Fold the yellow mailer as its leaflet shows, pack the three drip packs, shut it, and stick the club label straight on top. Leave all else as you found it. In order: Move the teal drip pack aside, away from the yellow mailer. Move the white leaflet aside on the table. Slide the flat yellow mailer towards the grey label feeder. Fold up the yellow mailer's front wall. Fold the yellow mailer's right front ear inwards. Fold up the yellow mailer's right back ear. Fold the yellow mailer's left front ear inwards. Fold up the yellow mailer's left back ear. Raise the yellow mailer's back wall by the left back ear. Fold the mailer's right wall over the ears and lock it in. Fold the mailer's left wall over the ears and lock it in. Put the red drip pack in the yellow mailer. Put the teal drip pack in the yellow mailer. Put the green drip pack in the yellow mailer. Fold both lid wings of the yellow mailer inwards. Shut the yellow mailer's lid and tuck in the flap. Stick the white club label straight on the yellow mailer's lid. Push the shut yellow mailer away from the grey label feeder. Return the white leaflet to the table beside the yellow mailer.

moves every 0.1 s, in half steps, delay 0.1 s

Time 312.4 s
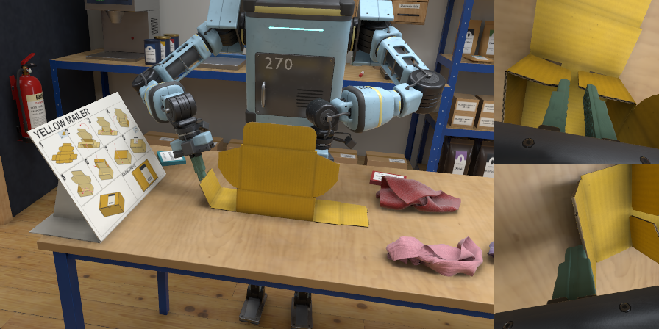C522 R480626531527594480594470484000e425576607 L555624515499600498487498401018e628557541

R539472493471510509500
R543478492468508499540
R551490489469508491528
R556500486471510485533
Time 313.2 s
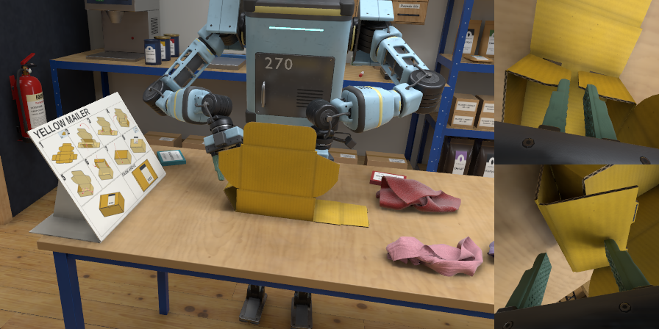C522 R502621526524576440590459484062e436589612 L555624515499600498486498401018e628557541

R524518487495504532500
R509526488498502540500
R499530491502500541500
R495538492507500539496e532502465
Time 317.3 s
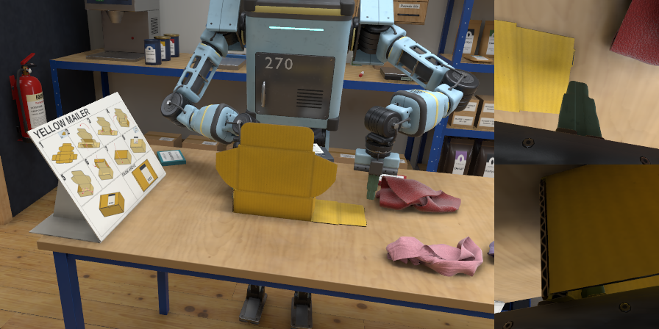C522 R503635521490580440598500483009e449593603 L596627512500600500598500481000e658558556

hold
hold
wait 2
L497504501
hold
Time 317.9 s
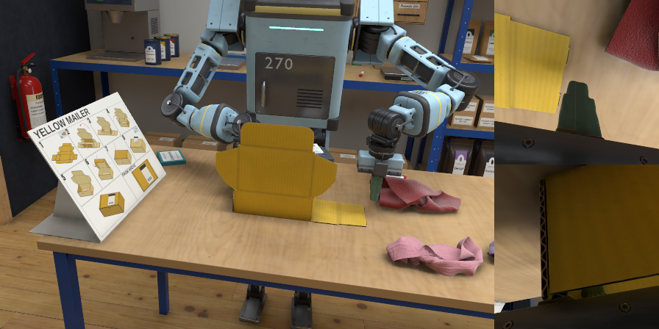C522 R503635521490580440598500483009e449593603 L596627512500600500598500482000e658559556

hold
hold
L497534486500498500500
L494564475
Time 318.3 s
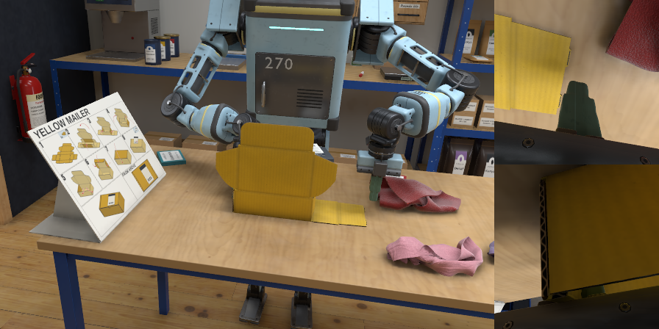C522 R503635521490580440598500483009e449593603 L596629511500600499598500482000e657560556

L494566481502498501500
L492544493
L482524502
L475508504e484502490
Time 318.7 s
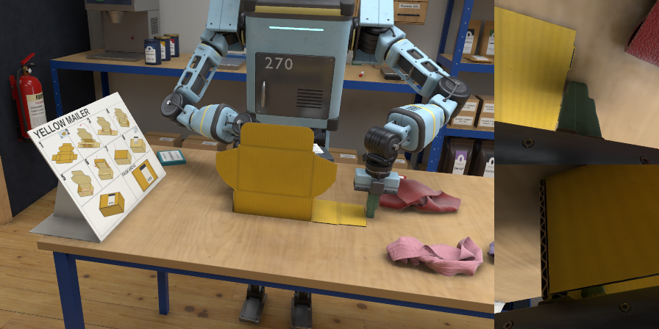C522 R503635521490580440598500483009e449593603 L595639509500600500599500483000e653564555

L475506504
L484502503
L487498502501502503500
L487494502
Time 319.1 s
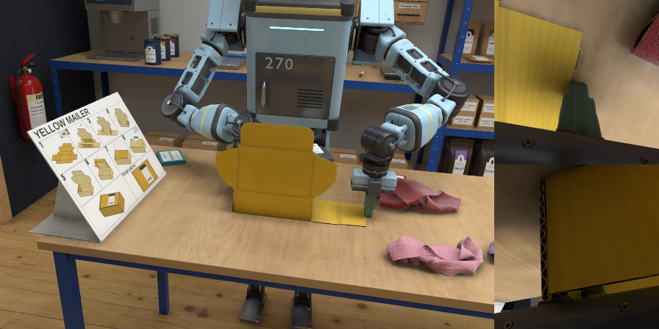C522 R503635521489580441598500483009e449593602 L593639509501600500599499484000e652564554

L487488502
L487482502
R501514498 L484474503502500513500
L482470504504500523500
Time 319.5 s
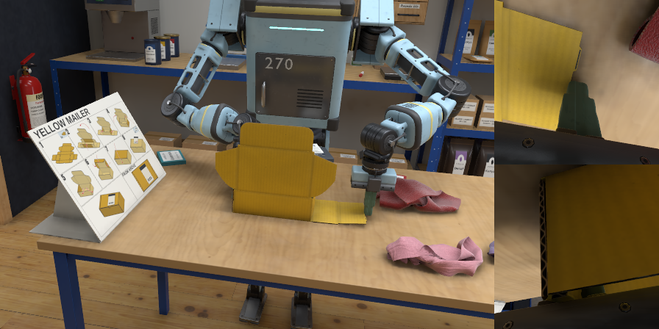C522 R502635521489580441598500482009e449593602 L592635509499600500599501484000e653562554

L477468504505500532500
L470468506506500536500
L459468508503500539500
L448470509496498535500
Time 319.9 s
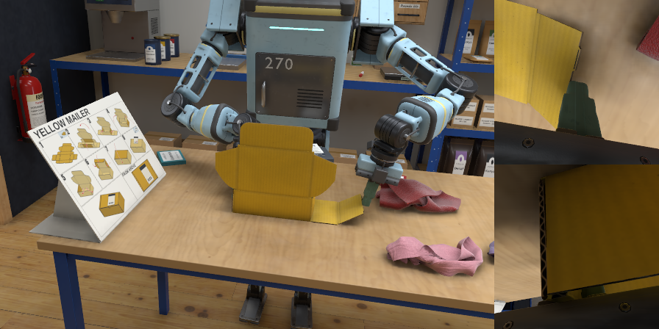C522 R502635521489580441598500482009e449593602 L588628509475597502596525484000e659561558

L438478512486496520500
L436486513479494505500
L445488512475494497500
L459486508472492494520
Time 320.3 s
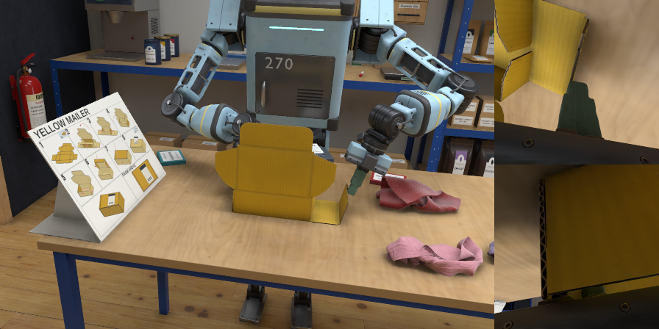C522 R502635521489580441598500482009e449593602 L577622511469594487594529484000e659562559

L463480508470492502500e498504499
L457476508471492511538
L449486505474490518500
L441498504476490525529
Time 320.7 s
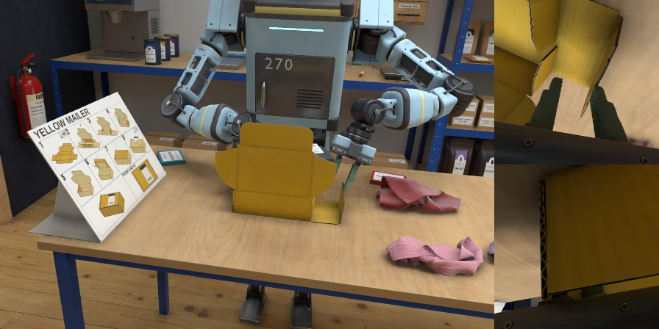C522 R502635521489580441598500482009e449594602 L567618513465587465594531484042e658565560

L437508505480492525500
L435512504481492517500
L442512502482492502496
L455510501483494488490
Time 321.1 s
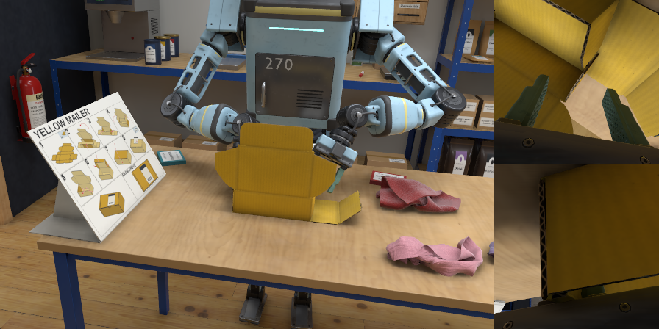C522 R502635521489580441598500482009e449594602 L554620514458576451591539485059e651575562

L475516497482496472500e442518479
L492524493483498464500
L499528491488498462500
L501530492494498464496
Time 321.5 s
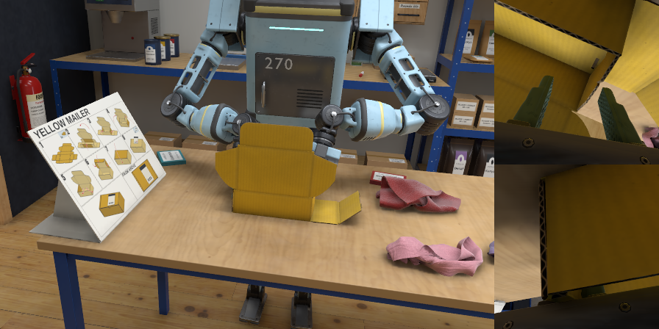C522 R502635521489580441598500483009e449593602 L551624513478578441597515484052e639579557

L503530492495500473500
L508530490498500482493
L512528490499500491500
L514524490499500497486
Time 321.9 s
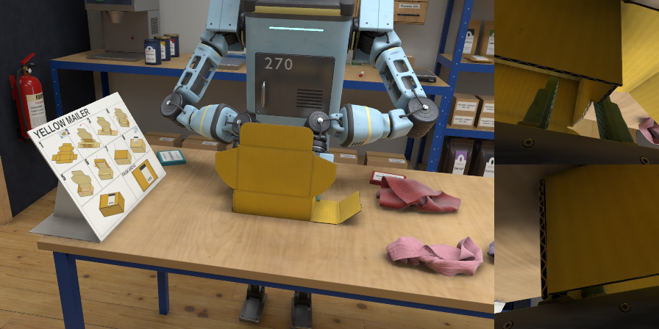C522 R502635521489580441598500483009e449593602 L552629511490579439599500484041e634580556

L514518492
L509510493502500501472
L506504496
L503500497
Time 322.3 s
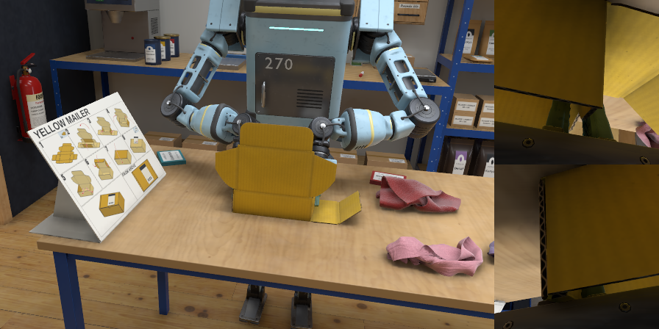C522 R502635521489580441598500483010e449593602 L554632510490579439599500483003e635580557

hold
L501500496500500500500
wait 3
R500514500497502501492 L502500501500498500517
L502492507
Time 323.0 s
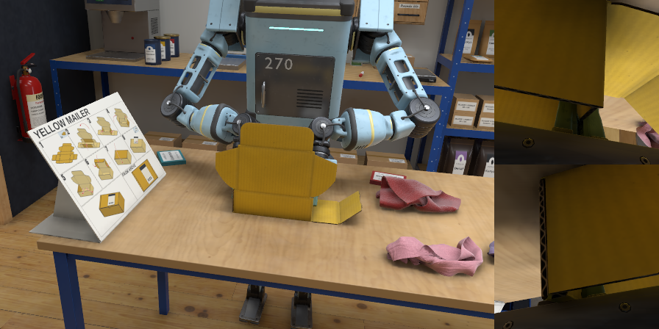C522 R503635521489580441598500483009e449593602 L554632510490579439599500484009e635580557

L504460529506498500500e508486490
L513428545515498499492e518472485
L540428536529500502500e546460491
L571450515540502506500e574452501
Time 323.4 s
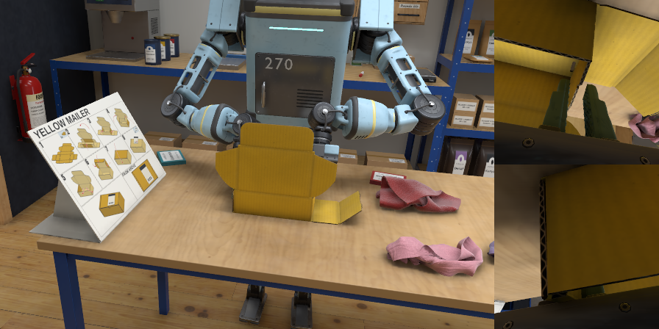C522 R503635521489580441598500483009e449593602 L558620517490585449599502485012e640575555

L591480495544504508495e589450513
L599502479543504509500e585452523
L600514471541504511497
L596524469540504513500
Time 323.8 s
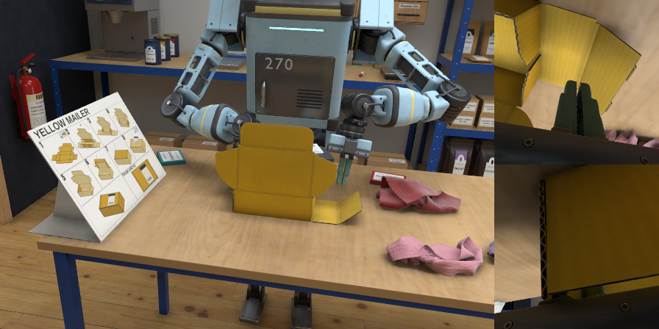C522 R503635521489580441598501483009e449594602 L579619514483596478598514484000e658565560

L577546475536504513500
L554562479528504510500
L528546489515504505500
L508516495506502502500
